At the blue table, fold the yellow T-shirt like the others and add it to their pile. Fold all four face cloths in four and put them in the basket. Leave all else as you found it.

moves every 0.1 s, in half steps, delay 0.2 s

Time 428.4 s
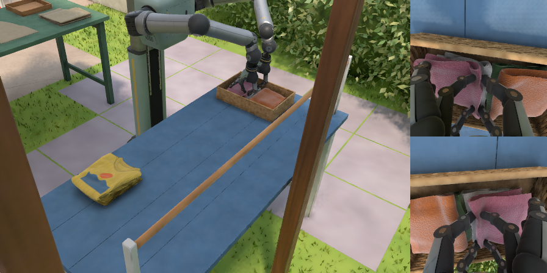C538 R563771693497599516420488559011t500484645i523598633m500513646r477595635e497669668 L579769713484599499579512440011t500515645i523407636m500487647r477403634e574666780

R502500496499500498500t500495500m500505500 L502500496499500498500t500505500m500494500
R502500496498500497500t500499500m500501500 L501500497498500497500t500501500i500497498m500496500
R501498497498500497500t500497500m500503500 L502500499498500497500t500504500m500496500r500499499
R502498499498500497500 L503498498497500495500t500503500r500500501
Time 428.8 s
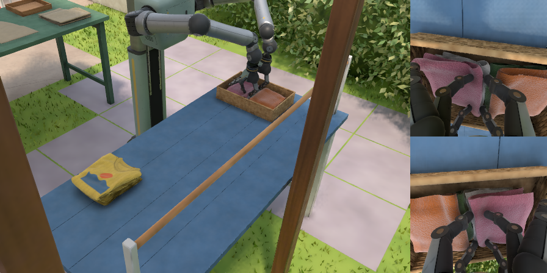C538 R564771692498599515420489559020t500480645i523603629m500518646r477603629e497669668 L580769713485599498579511440020t500519645i523398629m500482647r477398629e574666780

R502500499497500495500 L502500496497500495500r500499500
R502500499497500495500 L501500497498500497500
R502500496498500497500t500499500 L502500499498500497500
R502498496498500497500t500498500m500501500 L503498498497498495500t500502500m500499500
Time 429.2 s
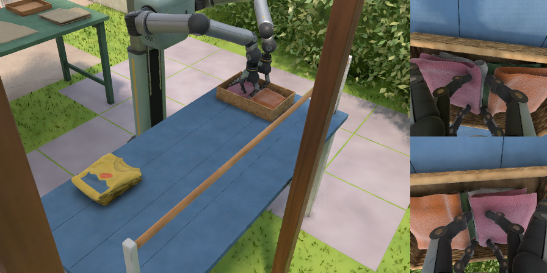C538 R565770692500599513420493559024t500479645i523603629m500520647r477603629e496668668 L581769712488599496579507439025t500522645i523397629m500479647r477397629e574666781

R502490499498500497500m500502500 L501490497
R498482501498500497500 L499482498498500497500t500501500m500499500
R496478501498500497500 L498478501
R497478499 L498478501498500497500
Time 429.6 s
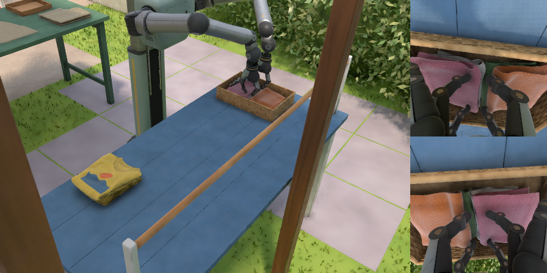C538 R566767691503599511420496560027t500477645i523603629m500522647r477603629e496667667 L581766711491599494580504440028t500524645i523397629m500478647r477398630e574664782

R499478498498502497500 L498478501
R498480501t500498500m500501500 L498478501499500498500t500502500m500499500
R498482501499500498500t500497500m500503500 L497482499499500498500t500503500m500497500
R498486501t500498500m500501500e497482507 L497486499t500501500m500499500
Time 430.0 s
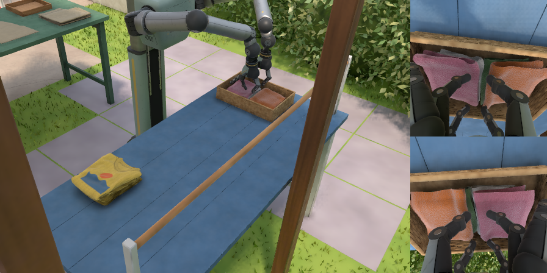C538 R566763691505599510420498560028t500477645i523603629m500522647r477603629e494664666 L581762712492599493580502440028t500524645i523397629m500478647r477398630e574661785

R497480499497500499500t500496500m500504500e497482507 L498482501499500498500t500504500m500496500
R496470501496500498500t500499500m500501500e493480500 L498474501498500497500t500501500m500499500
R493460500497500495500t500496500m500504500e488472496 L497464502498500494500t500505500m500496500
R492452498497500495500t500495500m500505500 L495456503498500494500t500505500m500495500
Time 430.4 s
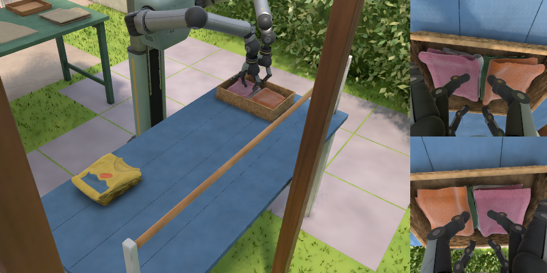C538 R566758691506600508420500560034t500473645i523603629m500525647r477603629e493659667 L581758712494599492580500440034t500527645i523397629m500475647r477398630e573659786

R489446495495500496500 L495450503498500494500
R487444495495500496500 L495448503497500495500
R482444495495500496500 L495448506497500495500
R480446492495500496500 L493448507498500494500e488466518
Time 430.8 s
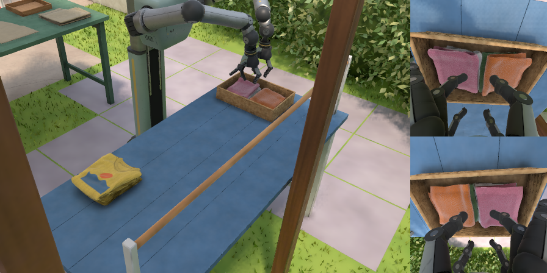C538 R564745690510599504420505560043t500469645i523603629m500530647r477603629e489651665 L581745712498599489580495440043t500531645i523397629m500470647r477398630e572653790

R476446490495500496500 L492448510498498494500e485464517
R475448488495502496500 L491450511498500494500
R472452488495500496500 L491452511498500494500
R470458489495500496500 L491456511497500495500
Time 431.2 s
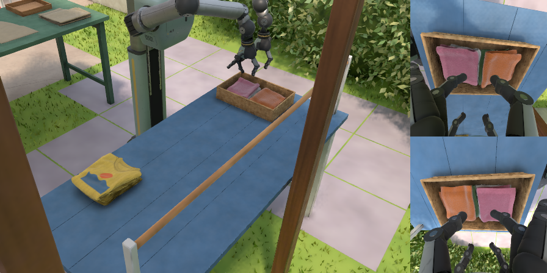C538 R560735688512599501421509560044t500469645i523603629m500530647r477603629e482643663 L580735714503599488580491440044t500531645i523397629m500470647r477398630e569646795

R473466489 L491462511497500495500
R479474490498500497500 L491470511
R484484491 L494482509501500497500
R489490495 L496490505
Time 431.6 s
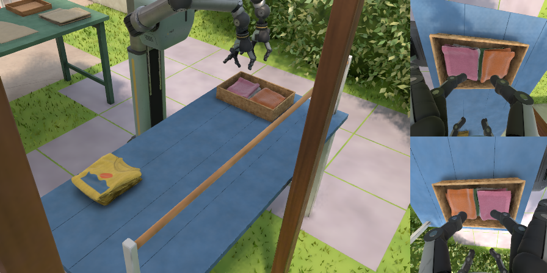C538 R554727685515599498421513560044t500469645i523603629m500530647r477603629e476638660 L578727717506599486579487441044t500531645i523397629m500470647r477398630e567642800

R494496499 L497496502
hold
hold
R497502502t500499500m500501500 Lt500501500m500499500
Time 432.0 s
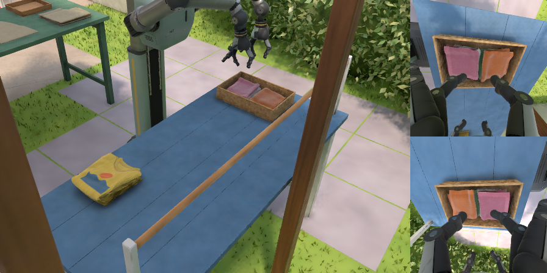C538 R553725685515599498421514560044t500469645i523603629m500530647r477603629e474638659 L578725717507599486579486441044t500531645i523397629m500470647r477398630e567642800

L494500502
R493500505t500495500m500504500 L493500505t500505500m500496500
R492500506t500499500m500501500 L492500506t500501500m500499500
R488498508t500496500m500504500 L490500507t500504500m500496500
R486498507t500499500m500501500 L488498508t500501500m500499500
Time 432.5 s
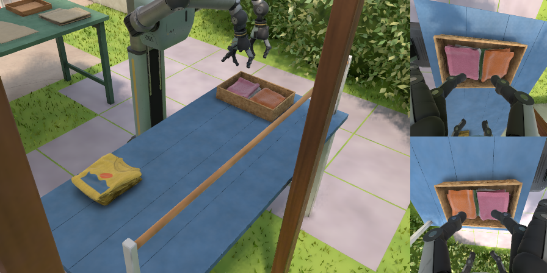C538 R553725685515599498421513560048t500466645i523603629m500532647r477603629e474637659 L577725718507599486579486441048t500534645i523397629m500468647r477398630e567642801

R484498509t500495500m500504500 L485498510501500502500t500505500m500496500
R484498511499500503500t500499500m500501500 L482498512t500501500m500499500
R482498512t500496500m500504500 L480496514t500504500m500496500
R480498516t500499500m500501500 L479496515t500501500m500499500
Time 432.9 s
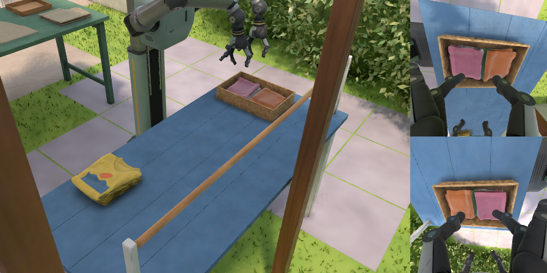C538 R550725687515599498421513560053t500464645i523603629m500535647r477603629e473637659 L574725720506599487579487440053t500536645i523397629m500465647r477398630e567641803

R477496516t500495500m500504500 L477496516501500502500t500505500m500496500
R476496514501500502500t500499500m500501500e489490498 L475498517t500501500m500499500
R476498514t500495500m500504500 L477498516501500502500t500505500m500496500
R475498517501500502500t500499500m500501500 L477496516501500502500t500501500m500499500
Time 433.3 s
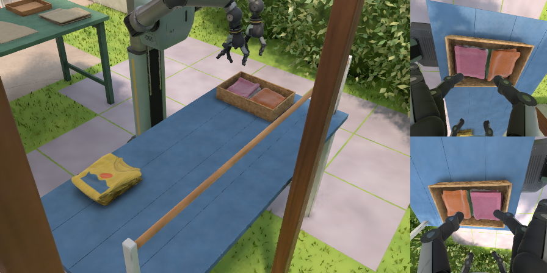C538 R545724691514599498421512560058t500461645i523603629m500537647r477603629e471635658 L570724723505599487579488441059t500539645i523397629m500463647r477398630e567641806

R478498518t500495500m500505500 L477496516t500505500m500495500
R477496516501500502500t500499500m500501500 L477496516501500502500t500501500m500499500
R477496516t500495500m500505500 L477496516t500505500m500495500
R475498517501500502500t500498500m500501500 L477496516501500502500t500502500m500499500e495494511
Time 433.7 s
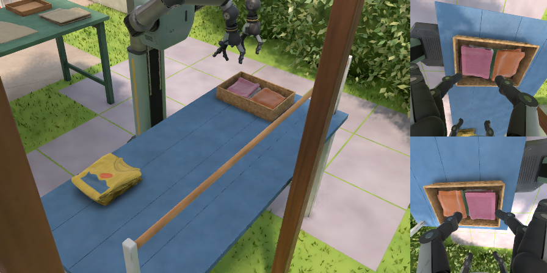C538 R540723695513599499421511560064t500458645i523603629m500540647r477603629e469634658 L565723727504599488580489441064t500542645i523397629m500460647r477398630e566641808

R477498516501500502500t500495500m500505500 L475498517t500505500m500495500e494492509
R477496516501500502500t500498500m500501500 L475498517501500502500t500502500m500499500e495494511
R477496516501500502500t500495500m500505500 L477496516501500502500t500505500m500495500e492492510
R477498516501500502500t500498500m500502500 L477496516501500502500t500502500m500498500e491490511
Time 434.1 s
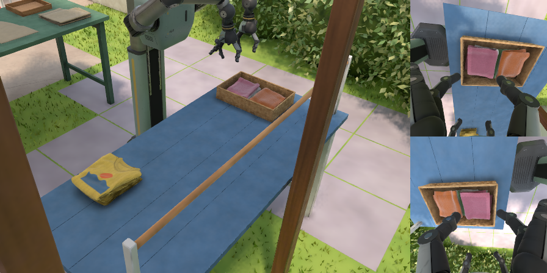C538 R536722698512599500421510560071t500455645i523603629m500543647r477603629e468633657 L561722730504599488580490440071t500545645i523397629m500457647r477398630e565639811

R477498516501500502500t500495500m500505500 L477496516501500502500t500505500m500495500e492492510
R477498516501500502500t500498500m500502500 L479498515t500502500m500498500
R480498514t500495500m500505500 L480498514501500502500t500505500m500495500
R482498512501500502500t500498500m500502500 L482498512t500502500m500498500
